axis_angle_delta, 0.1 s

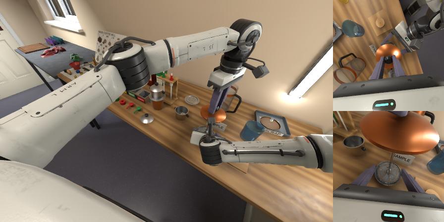R 552 -17 23, 76 5 -64, 6 -100 0, 95. L 553 -18 191, 0 0 -100, -86 52 0, 29. Base. Camera 145 30 527, 66 27 -70, 37 -93 0

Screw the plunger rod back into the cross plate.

right position: 0.0 0.0 -0.2; rotation: 0.25 0.96 -0.11 0.4; gripper: 8.4
left rotation: 0.00 0.00 -1.00 27.0; gripper: 1.5
base: 0.0 0.0 0.0
